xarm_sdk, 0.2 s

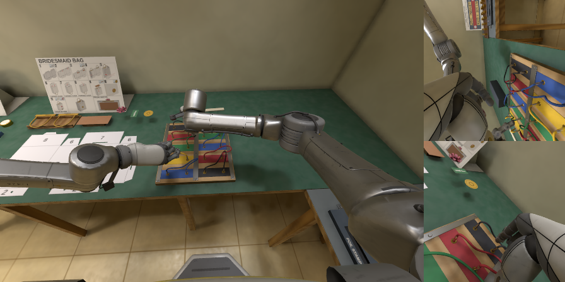R 697 89 93, 0 -1 -100, 93 35 -1, 67, tips 9 -7 133, 16 105 136, 7 47 80, -11 44 71. L 501 149 171, 81 -13 -57, 15 99 0, 42, tips 12 -11 130, 16 -91 132, 6 -47 80, -11 -44 71. Base. Head -2 49. Camera 134 -1 629, 66 -3 -75, -4 -100 0
right.set_servo_cartesian([697.3, 88.5, 92.5, -179.7, 0.3, 110.8])
right.set_gripper_position(547)
right.move_thumb(9.2, -6.8, 133.4)
right.move_index(16.3, 105.1, 136.3)
right.move_middle(6.7, 47.1, 80.5)
right.move_ring(-10.8, 43.6, 71.2)
left.set_servo_cartesian([501.0, 149.1, 171.3, 179.9, 55.2, 171.0])
left.set_gripper_position(347)
left.move_thumb(12.4, -10.6, 129.9)
left.move_index(16.0, -91.3, 131.9)
left.move_middle(6.5, -46.9, 80.1)
left.move_ring(-10.8, -43.8, 71.2)
base.move(0.0, 0.0, 0.0)
head.move(-2.3, 48.6)

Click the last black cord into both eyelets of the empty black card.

right.set_servo_cartesian([697.3, 88.5, 91.4, -179.7, 0.3, 110.8])
right.set_gripper_position(457)
right.move_thumb(11.2, 3.2, 133.4)
right.move_index(16.3, 99.1, 135.3)
right.move_middle(6.6, 47.1, 80.3)
right.move_ring(-10.8, 43.7, 70.9)
left.set_servo_cartesian([501.2, 149.1, 171.2, 179.8, 55.2, 171.0])
left.set_gripper_position(349)
left.move_thumb(12.5, -10.6, 129.9)
left.move_index(16.3, -90.4, 131.3)
left.move_middle(6.2, -47.2, 79.4)
left.move_ring(-10.8, -44.1, 70.5)
base.move(-0.1, 0.0, 0.0)
